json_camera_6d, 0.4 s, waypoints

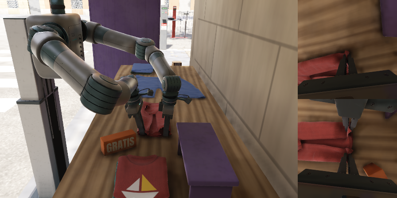R -32 158 1113, 22 88 43, -14 46 -87, 7. L 83 164 1108, -6 89 45, -15 44 -89, 7. Base. Camera 593, 1 -92 -38
{"right": {"position": [-0.032, 0.158, 1.113], "rotation": [0.965, -0.133, -0.227, -0.141, 0.463, -0.875], "gripper": 0.007}, "left": {"position": [0.083, 0.164, 1.108], "rotation": [0.987, 0.120, -0.108, -0.151, 0.437, -0.887], "gripper": 0.007}, "base": [0.000, 0.000, 0.000]}

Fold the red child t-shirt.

{"right": {"position": [-0.031, 0.126, 1.105], "rotation": [0.966, -0.133, -0.222, -0.138, 0.462, -0.876], "gripper": 0.007}, "left": {"position": [0.084, 0.131, 1.101], "rotation": [0.988, 0.113, -0.102, -0.142, 0.439, -0.887], "gripper": 0.007}, "base": [0.000, 0.000, 0.001]}
